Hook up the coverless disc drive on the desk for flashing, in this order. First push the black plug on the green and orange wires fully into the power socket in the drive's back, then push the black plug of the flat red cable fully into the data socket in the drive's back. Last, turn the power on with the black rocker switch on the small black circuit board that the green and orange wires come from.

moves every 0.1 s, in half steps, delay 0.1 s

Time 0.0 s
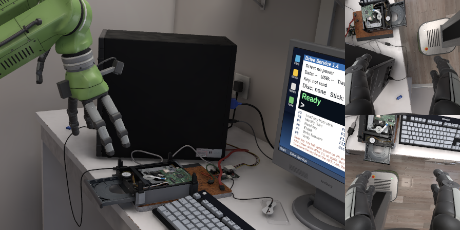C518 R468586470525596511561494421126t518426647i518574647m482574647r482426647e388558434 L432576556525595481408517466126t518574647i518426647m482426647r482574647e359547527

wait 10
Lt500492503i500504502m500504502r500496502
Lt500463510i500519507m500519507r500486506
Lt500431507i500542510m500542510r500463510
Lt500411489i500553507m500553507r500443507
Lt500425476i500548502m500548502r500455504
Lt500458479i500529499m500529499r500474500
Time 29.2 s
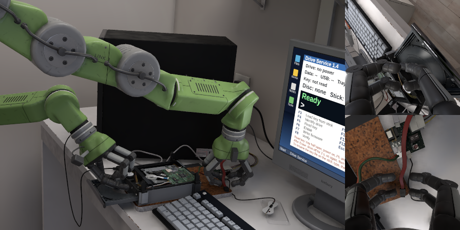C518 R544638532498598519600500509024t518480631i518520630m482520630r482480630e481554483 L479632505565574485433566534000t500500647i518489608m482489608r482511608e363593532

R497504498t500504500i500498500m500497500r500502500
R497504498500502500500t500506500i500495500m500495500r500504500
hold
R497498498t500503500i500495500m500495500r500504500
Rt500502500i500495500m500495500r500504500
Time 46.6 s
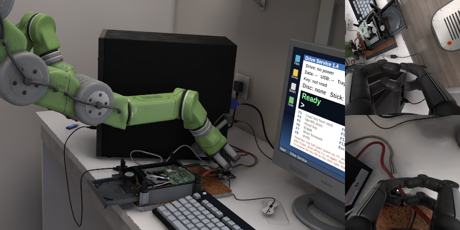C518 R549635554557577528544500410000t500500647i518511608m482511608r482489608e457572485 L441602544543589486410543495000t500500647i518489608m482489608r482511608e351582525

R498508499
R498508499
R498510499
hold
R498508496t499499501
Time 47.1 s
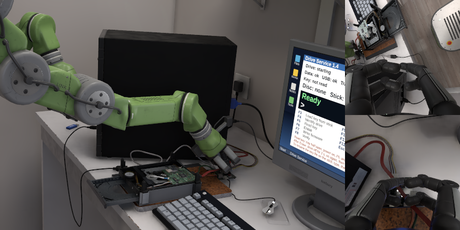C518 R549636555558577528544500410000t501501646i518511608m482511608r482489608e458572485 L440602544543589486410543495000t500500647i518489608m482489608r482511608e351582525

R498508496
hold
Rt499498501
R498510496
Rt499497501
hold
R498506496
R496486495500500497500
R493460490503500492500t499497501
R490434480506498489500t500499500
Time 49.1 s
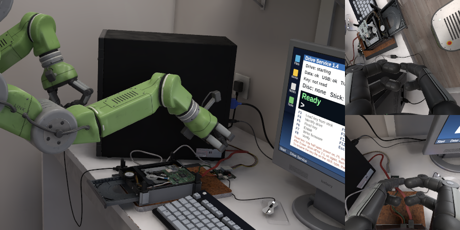C518 R542613539568565535546500411000t500500647i518511608m482511608r482489608e441583468 L441602544543589486410543495000t500500647i518489608m482489608r482511608e352583525

hold
hold
hold
hold
hold
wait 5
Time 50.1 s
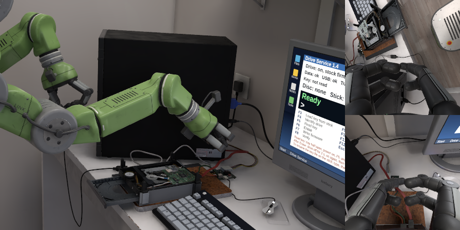C518 R542613539568565535546500411000t500500647i518511608m482511608r482489608e441583468 L441602544543589486410543495000t500500647i518489608m482489608r482511608e352583525

hold
hold
hold
hold
hold
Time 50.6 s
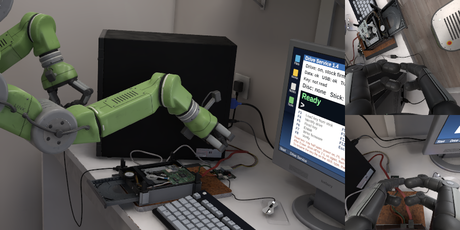C518 R542613539568565535546500411000t500500647i518511608m482511608r482489608e441583468 L441602544543589486410543495000t500500647i518489608m482489608r482511608e352583525

done
